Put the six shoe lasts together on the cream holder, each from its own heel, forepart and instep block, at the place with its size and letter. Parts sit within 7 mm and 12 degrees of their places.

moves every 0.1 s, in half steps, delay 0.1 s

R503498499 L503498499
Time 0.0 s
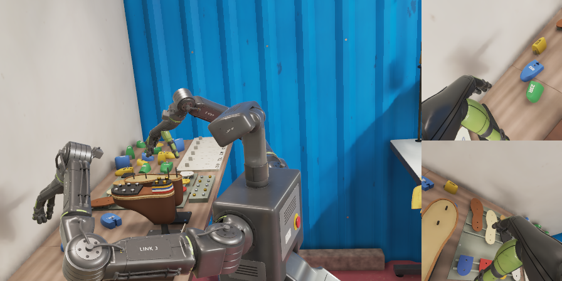C516 R445623642500600499409500541096t515488623i521606624m504606625r487607622l472604602e523613669 L386633539501600500591499459096t515512623i521394624m504394625r487393622l472396602e424622465

R503496499 L503496499
R503488499e500490500 L503488499e500490500
R501478498e500480500 L501478498e500480500
R501468498e500470500 L500468500e500470500
R503462499e500464500 L501462498e500464500
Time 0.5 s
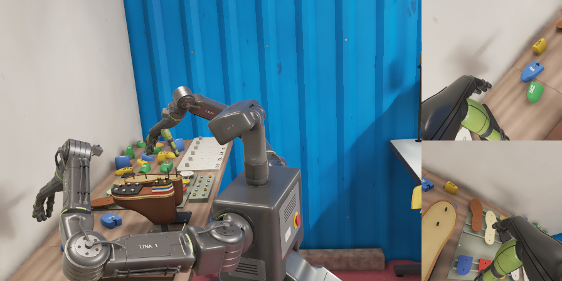C516 R445621641500600499409500541096t515488623i521606624m504606625r487607622l472604602e523611669 L386630539501600500591499459096t515512623i521394624m504394625r487393622l472396602e424619465

R503452499e498458499 L503452499e499458502
R502448501e496456498 L503448499e498454504
R500450500e498454499 L503450499e499454502
R501452498e500454500 L503452499e499456502
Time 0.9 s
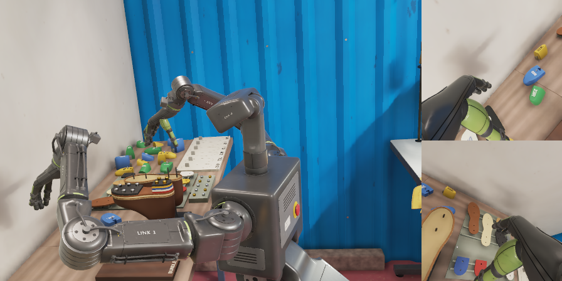C516 R445611642500600499409500541096t515488623i521606624m504606625r487607622l472604602e522602669 L386621539501600500591499459096t515512623i521394624m504394625r487393622l472396602e424610465

R503454499e500456500 L503454499e500456500
R503456499e500458500 L503456499e500456500
R503458499e500458500 L503456499e500458500
R503456499e500458500 L503454499e500458500
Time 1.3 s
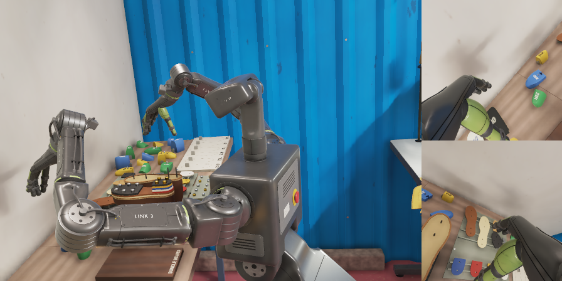C516 R445601642500600499409500541096t515488623i521606624m504606625r487607622l472604602e522592669 L386611539501600500591499459096t515512623i521394624m504394625r487393622l472396602e424601466

R503456499e500460500 L501458498e500458500
R503456499e498460499 L501458498e499460502
R501458498e500460500 L503458499e499462502
R501460498e500460500 L502460501e500460500
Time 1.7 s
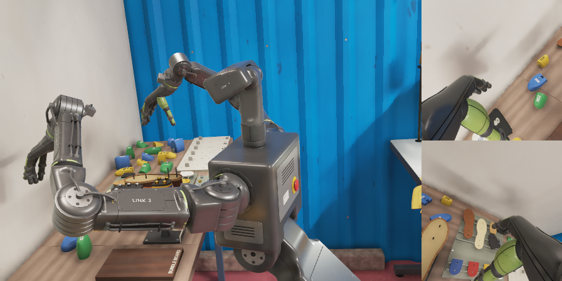C516 R445592642500600499409500541096t515488623i521606624m504606625r487607622l472604602e522583669 L386602539501600499591499459096t515512623i521394624m504394625r487393622l472396602e424592466

R503458499e500460500 L503458499e500460500
R503460499e500462500 L503458499e500462500
R503462499e500464500 L503462499e500464500
R503462499e498464499 L503462499e499464502
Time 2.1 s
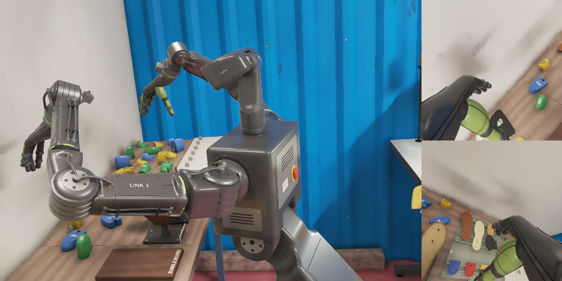C516 R445583642500600499409500541096t515488623i521606624m504606625r487607622l472604602e522574669 L386593539501600500591499459096t515512623i521394624m504394625r487393622l472396602e424583466

R503462499e499464502 L503462499e500464500
R503456499e497460501 L503456499e499460502
R503456499e500458500 L501456498e500458500
R501458498e500458500 L501458498e500460500
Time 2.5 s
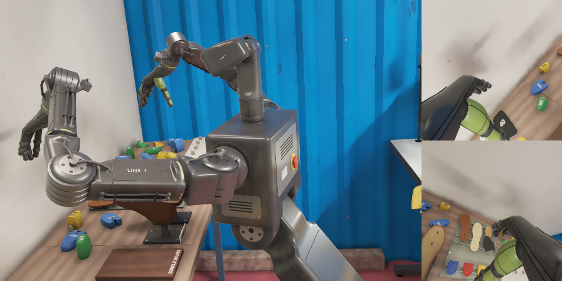C516 R445575642500600499409500541096t515488623i521606624m504606625r487607622l472604602e522566669 L386585539501600500591499459096t515512623i521394624m504394625r487393622l472396602e424575466

R503458499e498460499 L503458499e500460500
R503460499e498462499 L503460499e500462500
R503468499e499466502 L503468499e498466499
R504478497e501472503 L503476499e499474497
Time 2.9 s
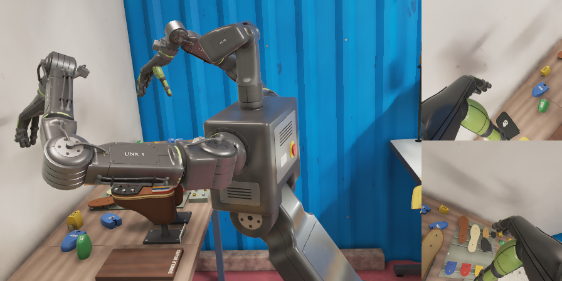C516 R445566642500600499409500541096t515488623i521606624m504606625r487607622l472604602e522557669 L386576539501600500591499459096t515512623i521394624m504394625r487393622l472396602e424566465

R503488499 Le499488497
R503496499
hold
hold
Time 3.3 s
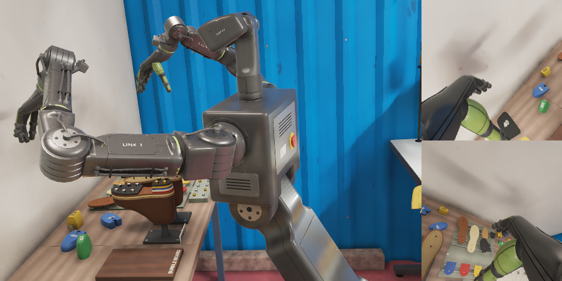C516 R445564642500600499409500541096t515488623i521606624m504606625r487607622l472604602e523554669 L386574540501600499591499459096t515512623i521394624m504394625r487393622l472396602e424562465

hold
hold
hold
Li501500500r500511501l500502501
Li502500500m501500500r500542494l502524507
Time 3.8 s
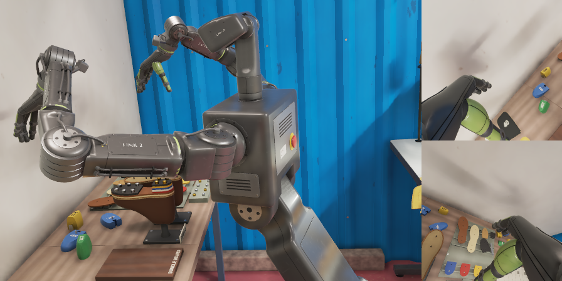C516 R445564642500600499409500541096t515488623i521606624m504606625r487607622l472604602e523554669 L386573540501600500591499459096t515512623i521394624m504394625r487393622l472396602e424562465

Li502500500m502500500r502563467l506554496
Lr503551448l507561468
Ll505539455
Ll501511465
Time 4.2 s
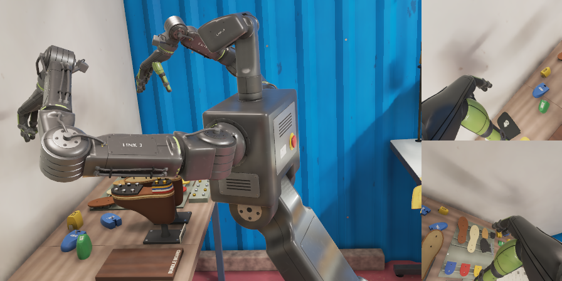C516 R445564642500600499409500541096t515488623i521606624m504606625r487607622l472604602e523554669 L386573540501600500591499459096t515512623i523394624m506394625r490460581l478459587e424562465

Ll500499484
Lt500499500i501501500m500501500r500499495l500499494
R519498494494498504500 L499492502502496501500t500488501i501515501m500512500l501500497
R544500484486498506500 L492488507503492499500i500515501
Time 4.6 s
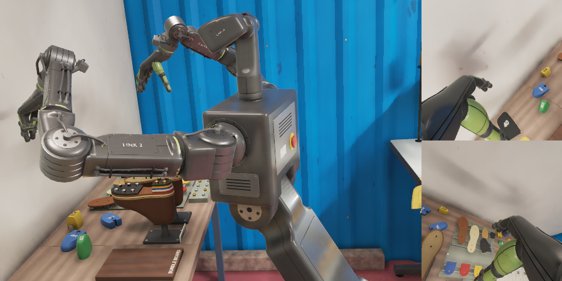C516 R445564641499600499408500540096t515488623i521606624m504606625r487607622l472604602e523554669 L386573540501600500591499460096t515511623i524396625m506395625r490460568l478461561e424562465

R571502475477496511500 L479506519503486499500t500486501i500513500m500512500
R587502470469494513500 L463538533504478500500t500488500i500512500m500512500
R595504467466494514500 L456564543507474499500t500488500i500505500m500512500
R597504464466494514500 L460574545507472499500t500494500i500505500m500505500
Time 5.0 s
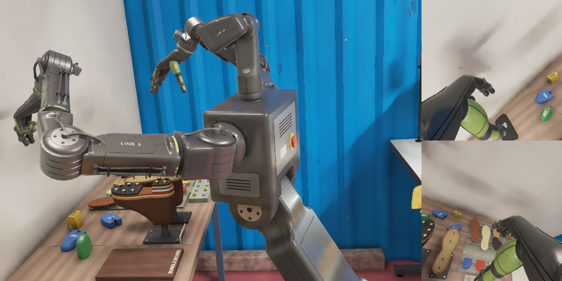C516 R460564635491598480407499537096t515488623i521606624m504606625r487607622l472604602e536560673 L379578545501600503596499472065t515494624i524415625m506412625r490460566l479461560e422563469

R599502460466494514500 L476580544507470499500t500496500i500503500m500505500
R599500458464494513500 L497582546509468500500t500492500i500506500r500500499l500499499e487524534
R599496456464492513500 L518580545508468502500t499500500i500501500m500501500e489522535
R596490457464492513500 L532572539508468502500t500489499i499506500m500506499r500500498l500500499e489530535
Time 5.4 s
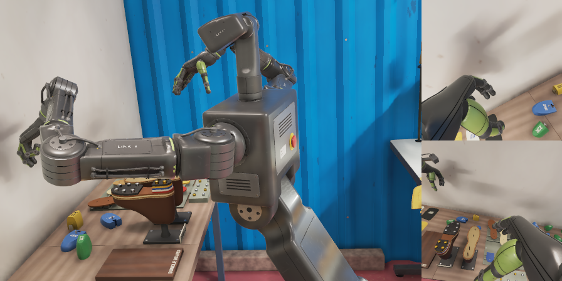C516 R481565626482588456406498534096t515488623i521606624m504606625r487607622l472604602e559571673 L375596555501600509600500494051t515486624i524420625m506418625r490460566l479461559e418569477

R589486457466494514500 L536574531508470502500t500502500i500498500m501500500r500500501l500500501e490538533
R582482456466494514500e583558455 L531580527506474501500i500498500r500500501e493538528
R576478456464492513500 L525588522504482500500m500498500e494542521
R572472456463492515500 L518592513e499542515
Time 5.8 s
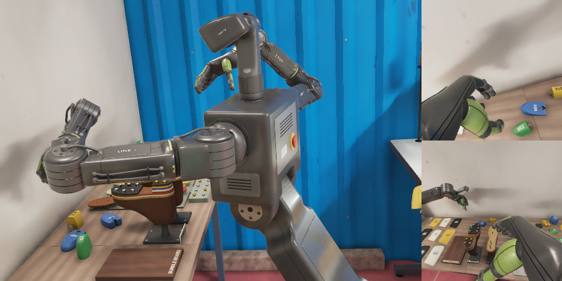C516 R500562617476572434405495530096t515488623i521606624m504606625r487607622l472604602e581583664 L382613563498599513599500515052t515486624i524419625m507419625r490460566l479461560e416577484

R565468455465492516500 L513596509e500544509
R561462455466492514500 L509596505e502544505
R554464460469494513500 L504588502
R541464467474494512500 L502568501
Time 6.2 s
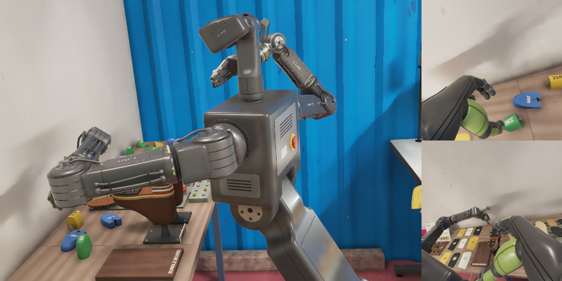C516 R513554607473550417404492527096t515488623i521606624m504606625r487607622l472604602e591595655 L385635565498599513599500517053t515487624i524419625m506419625r490460566l479461560e416586486

R525476477483496507500 L501546498
R510488489492498503500 L501518498
hold
hold
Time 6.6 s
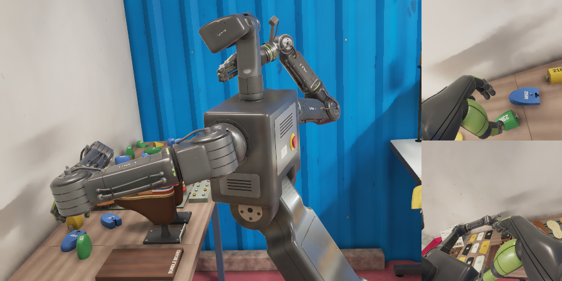C516 R518550603473539412404490526096t515488623i521606624m504606625r487607622l472604602e593599651 L385643565498599514599500517053t515487624i524419625m506419625r490460566l479461560e417592486

hold
R502498496
hold
R504496493 L501496494
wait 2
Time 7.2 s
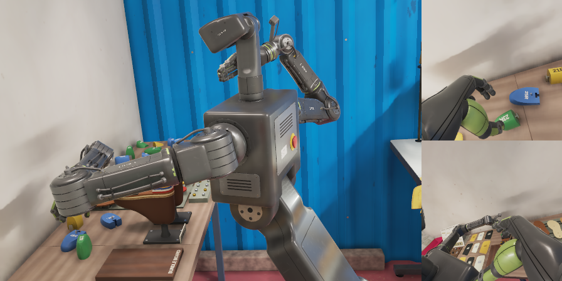C516 R518550603473539412404490525096t515488623i521606624m504606625r487607622l472604602e593599651 L385643565498599514599500517053t515487624i524419625m506419625r490460566l479461560e417592486

hold
L505518498
L508538497500502500500
L508546497
L504544496
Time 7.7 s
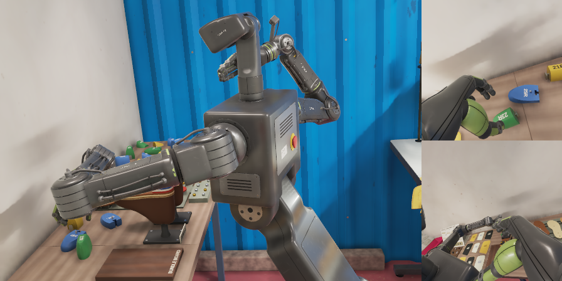C516 R518550603473539412404490525096t515488623i521606624m504606625r487607622l472604602e593599651 L386647565498599513599500516053t515487624i524419625m506419625r490460566l479461560e417594486

L504546496e504516502
L504546497
L501544498
L501544498
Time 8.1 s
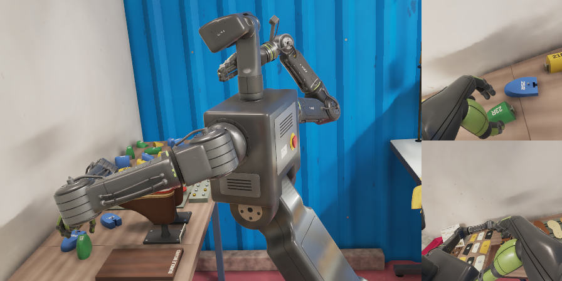C516 R518550603473539412404490525096t515488623i521606624m504606625r487607622l472604602e593599651 L387657565498599513599500516053t515487624i524419625m506419625r490460566l479461560e418598486

L501542498
L502540496
L502524496
hold
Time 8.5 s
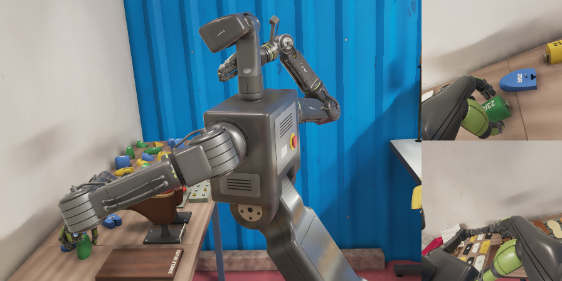C516 R518550603473539412404490525096t515488623i521606624m504606625r487607622l472604602e593599651 L387667565498599513599500516053t515487624i524419625m506419625r490460566l479461560e419603487

hold
hold
hold
Lt500487500i500512500m500511500
hold
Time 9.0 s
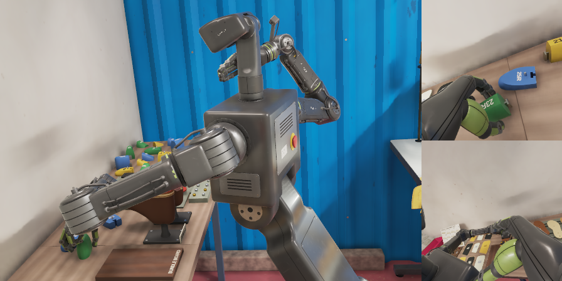C516 R518550603473539412404490525096t515488623i521606624m504606625r487607622l472604602e593599651 L387668565498599513599500516053t515487624i524419625m506419625r490460566l479461560e420604487

Lt500488500i500512500m500512500
Lt500496499i500501500m500500499l500500499
Lt501485496i499506498m500504498r500500497l500500498
Lt503474492i498511497m500508496l500500497
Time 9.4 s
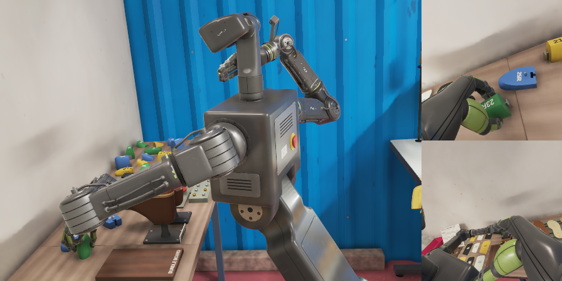C516 R518550603473539412404490525096t515488623i521606624m504606625r487607622l472604602e593599651 L387667565498599513599500516037t515480625i524428626m506428626r490460566l479461560e420604487

Lt503474492i498513496m500511496r500500497l501500497
Lt503473492i498517496m500514496r500500497
Lr500500497l501499498
Lm499514496r500500497l500500498
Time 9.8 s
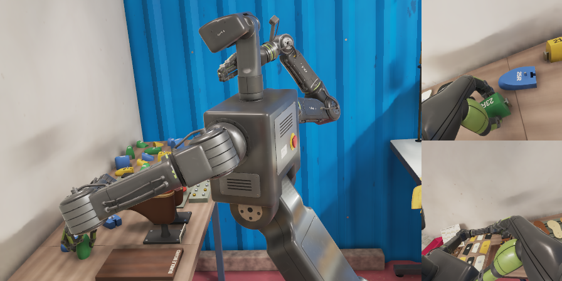C516 R518550603473539412404490525096t515488623i521606624m504606625r487607622l472604602e593599651 L387668565498599513599500516034t515477624i523427625m506428625r490460563l479461557e420604487

Li499516496m499513496r500500497l500500498
L501482498
L501456498t503472491r500499497l500499498
L501428503e489462499
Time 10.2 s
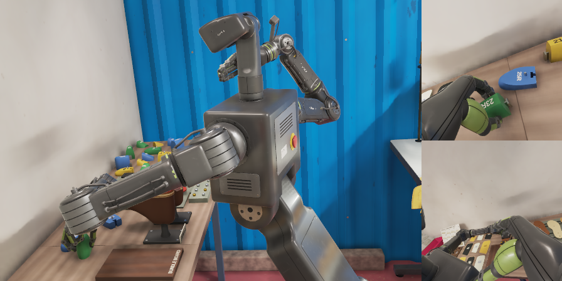C516 R518550603473539412404490525096t515488623i521606624m504606625r487607622l472604602e593599651 L387667565498599513599500516034t515477624i524428625m506428625r491460559l479460554e420603487

L504406511e487454507
L504410520496500494500r499499499l500499498e488456523
L503436530488502483500e489462548
L502462532484502478500
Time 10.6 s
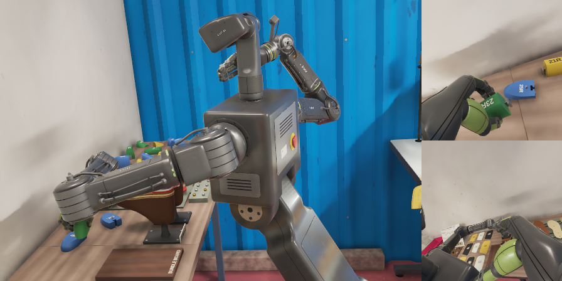C516 R518550603473539412404490525096t515488623i521606624m504606625r487607622l472604602e593599651 L388649567499599513599499516034t515477624i524428625m506428625r490459557l479459552e417595488

L502478528486502479500r500499499
L502488519491510487500
L501494507498526495500
L499496497506548501500
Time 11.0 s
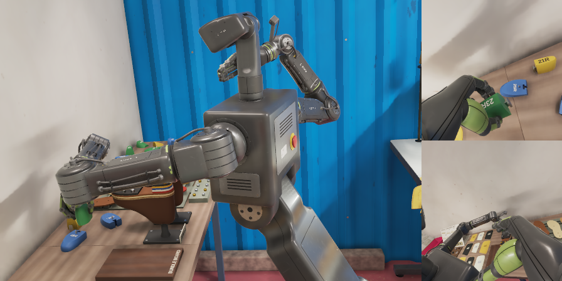C516 R518550603473539412404490525096t515488623i521606624m504606625r487607622l472604602e593599651 L388644573514599502598486513034t515477624i524428625m506428625r490458556l478458551e416590498

L501498494511570501500
L500498496513582502500e505500433
L501496498513584502500
L501496498513584502500
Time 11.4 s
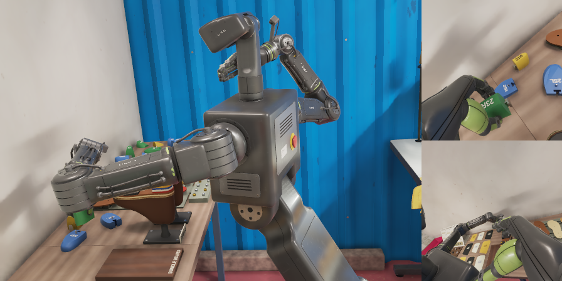C516 R518550603473539412404490525096t515488623i521606624m504606625r487607622l472604602e593599651 L388644573515599502593487466034t515477624i524428625m506428625r490458556l478458551e417591488

L501498498513586502500
L499498497514584503500
L499498497513580502500
L502498496510574503500
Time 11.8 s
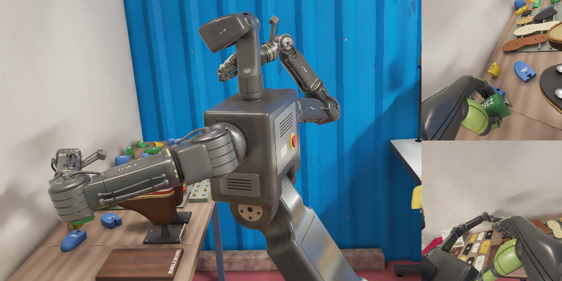C516 R518550603473539412404490525096t515488623i521606624m504606625r487607622l472604602e593599651 L388644574515599502554493416034t515477624i524428625m506428625r490458556l478458551e418593480

L504498497510560503500
L503502499508542502500
L501512498
R502498496 L502518496500506500500
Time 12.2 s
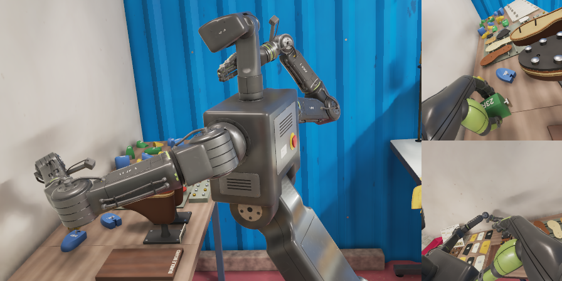C516 R518550603473539412404490525096t515488623i521606624m504606625r487607622l472604602e593599651 L388644574514599502514501401034t515477624i524428625m506428625r490458556l478458551e418596483

L502512496
hold
hold
B500499500
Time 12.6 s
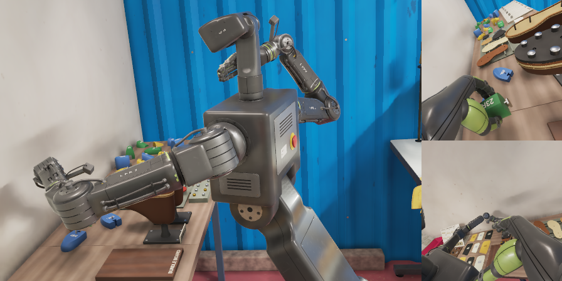C516 R518550603473539412404490525096t515488623i521606624m504606625r487607622l472604602e593599651 L388647573514599502511501401034t515477624i524428625m506428625r490458556l478458551e419598483

B501496499
B503491498
B505486497
B506480496
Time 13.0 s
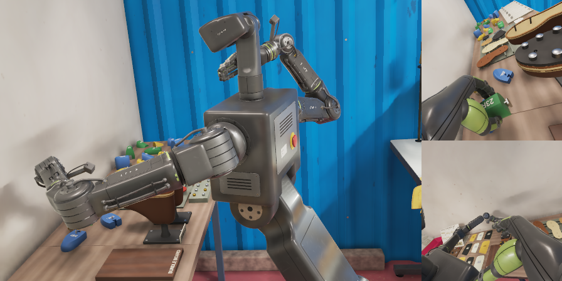C516 R518550605473540412404490526096t515488623i521606624m504606625r487607622l472604602e594599653 L388647576514599502511501401034t515477624i524428625m506428625r490458556l478458551e419598485

B508475495
B510470495
B511465494
B512461493
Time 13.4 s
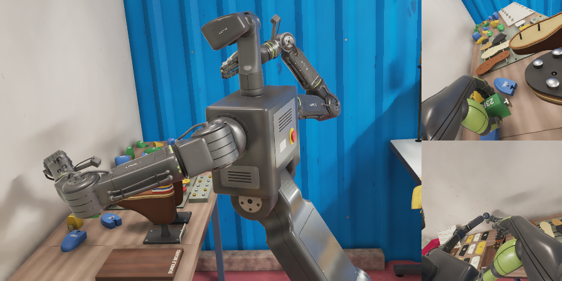C516 R521550617471540413404490527096t515488623i521606624m504606625r487607622l472604602e596599663 L390647590514599502509501400034t515477624i524428625m506428625r490458556l478458551e419598498

B513457491
B515453491
B516449490
B517446490
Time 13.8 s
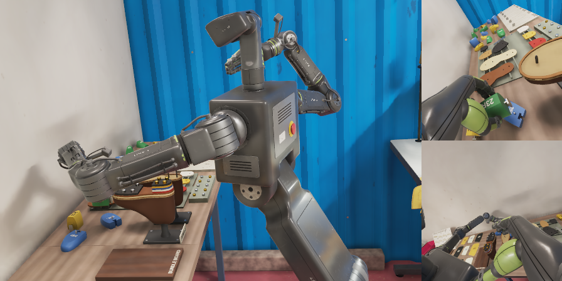C516 R525550637469540414405490530096t515488623i521606624m504606625r487607622l472604602e602599680 L394647614514599502507501400034t515477624i524428625m506428625r490458556l478458551e420598520

B517443489
B518441489
B519439488
B520437488
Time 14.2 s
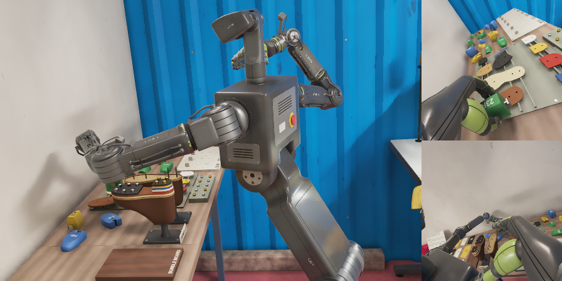C516 R533550668466539415406490533096t515488623i521606624m504606625r487607622l472604602e611599710 L401647649514599501503500400034t515477624i524428625m506428625r490458556l478458551e424598557

B520436488
Lt504472491r500499500 B520435488
B520435488
B520435487
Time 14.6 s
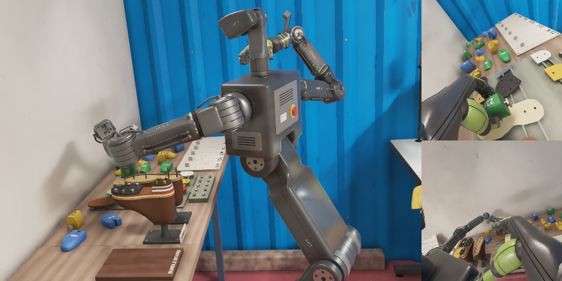C516 R540550693463539416407491536096t515488623i521606624m504606625r487607622l472604602e619599729 L407647679515599500499500400034t515477624i524428625m506428625r490457556l478458551e427598582

B520435487
B520436488
B519438489
B518440489
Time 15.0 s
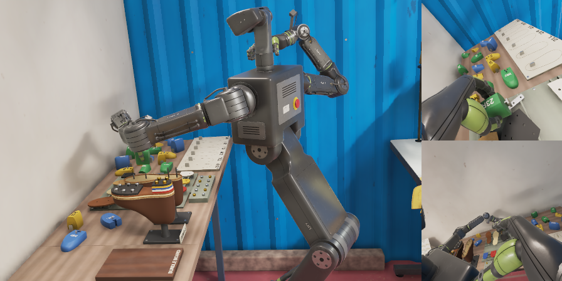C516 R549550722460539417409490540096t515488623i521606624m504606625r487607622l472604602e629599755 L416647713514599500496500400034t515477624i524428625m506429625r490457556l478458551e432598615

B518442489
B518445489
B516448490
B515451491
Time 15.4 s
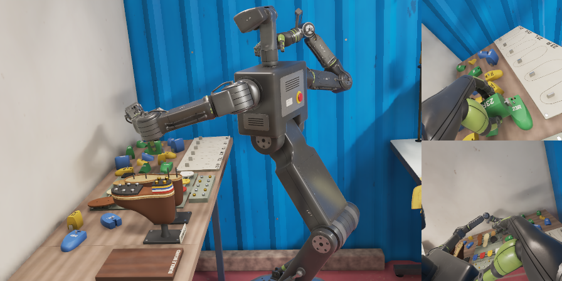C516 R559550747457539419410490543096t515488623i521606624m504606625r487607622l472604602e640599778 L425647742514599499492500400034t515477624i524428625m506429625r490457556l478458551e438598644

B514455491
B513459492
B511464493
B510468494
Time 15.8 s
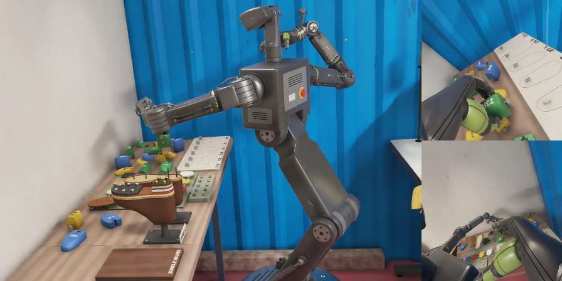C516 R566550766455539420411490545096t515488623i521606624m504606625r487607622l472604602e649599796 L433647765514599499490500401034t515477624i524428625m506429625r490457556l478458551e443598667

B509473495
B507478496
B505483497
B504488497
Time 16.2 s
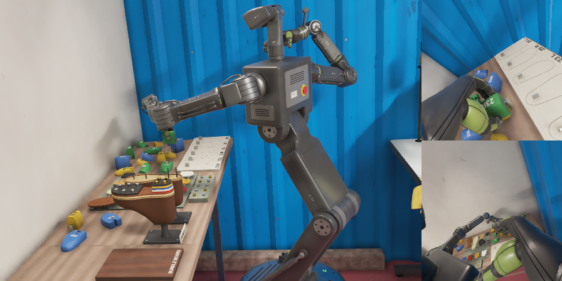C516 R571550777454539420412491546096t515488623i521606624m504606625r487607622l472604602e654599807 L437647777514599499488500401034t515477624i524428625m506429625r490457556l478458551e447598681

B502493498
hold
hold
hold
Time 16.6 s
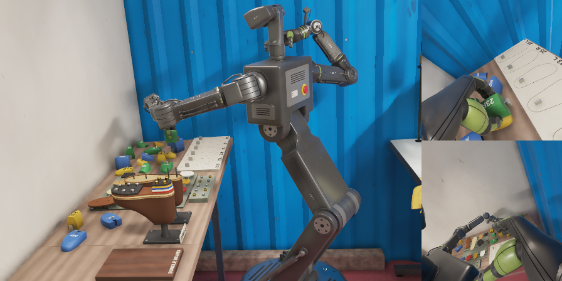C516 R572550779454539421412490547096t515488623i521606624m504606625r487607622l472604602e656599809 L439647780514599499488500401034t515477624i524428625m506429625r490457556l478458551e448598685

hold
hold
L513486497
R502498496 L529476492
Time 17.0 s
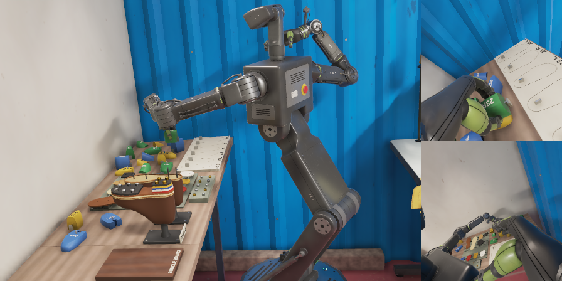C516 R572550779454539421412490547096t515488623i521606624m504606625r487607622l472604602e656599809 L439647780514599499488500401034t515477624i524428625m506429625r490457556l478458551e448598686

L551482488
L571496484
L580506484
L579510486
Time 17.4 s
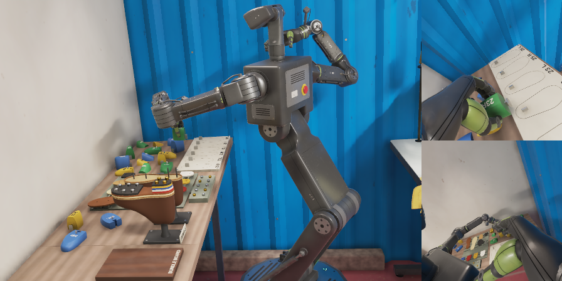C516 R572550779454539421412490547096t515488623i521606624m504606625r487607622l472604602e656599809 L451645778514599499488500401034t516477624i524428625m506429625r490457556l478458551e447597681

L566510489
L548508489
L526502493e499496493
hold
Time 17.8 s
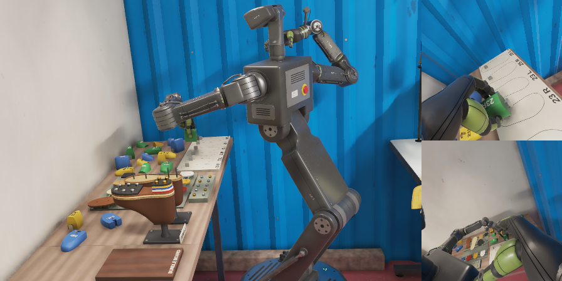C516 R572550779454539421412490547096t515488623i521606624m504606625r487607622l472604602e656599809 L464647776514599499488500401034t516477624i524428625m506429625r490457556l478458551e448599678

hold
hold
hold
L501500498t502472491
L501504498
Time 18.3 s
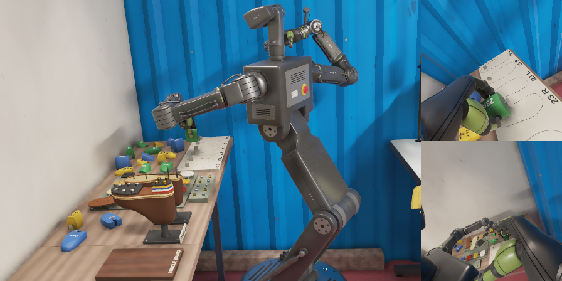C516 R572550779454539421412490547096t515488623i521606624m504606625r487607622l472604602e656599809 L464647776515599499488501401034t516477624i524428625m506429625r490457556l478458551e448598678

L499506497
L499508497
L499510497
L499510497502500501500
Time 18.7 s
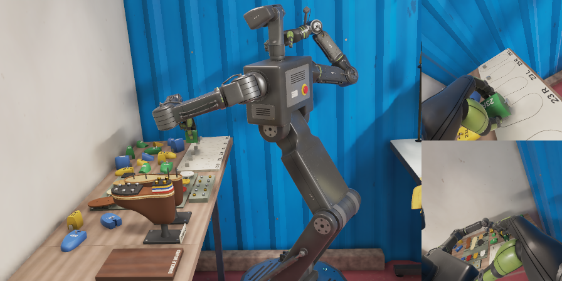C516 R572550779454539421412490547096t515488623i521606624m504606625r487607622l472604602e656599809 L464649776515599499488500401034t515477624i524428625m506428625r490457556l478458551e448599678

L499508497
L499508497
L499508497500502500500
L501510498
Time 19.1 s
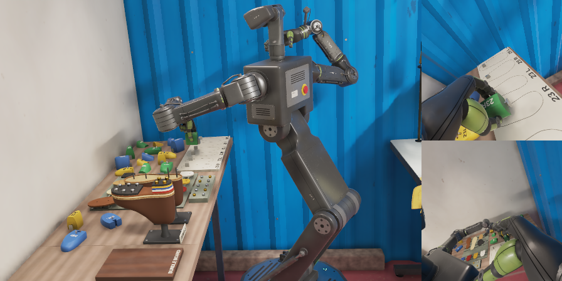C516 R572550779454539421412490547096t515488623i521606624m504606625r487607622l472604602e656599809 L464651776514599499488501401034t515477624i524428625m506428625r490457556l478458551e448600677

L501510498
L499508497
L499508497
L500510496501500503500
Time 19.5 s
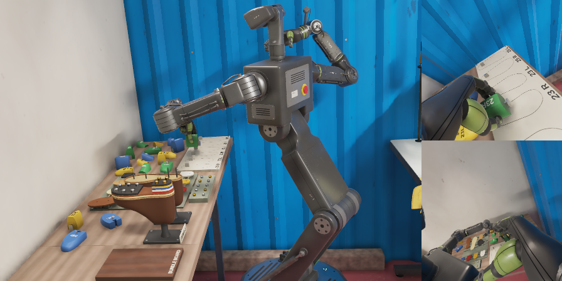C516 R572550779454539421412490547096t515488623i521606624m504606625r487607622l472604602e656599809 L464653776514599499487501401034t515477624i524428625m506428625r490457556l478458551e449601678

L500510496
L499508497500502500500
L499508497
L501508498
